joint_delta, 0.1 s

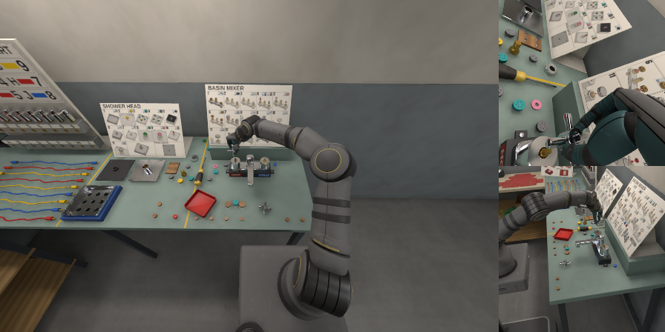R joints 19 53 60 79 -45 37 -3, 584 232 972, 1 0 -100, 71 71 1, 9, tips 13 23 104, 13 52 105, 5 38 53. Torso joints 558. Base. Head 0 50. Camera 17 159 1526, 64 0 -77, 0 -100 0

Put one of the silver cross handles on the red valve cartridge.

R499497495500498500504491t501511497i502490497m500500500 B500500500
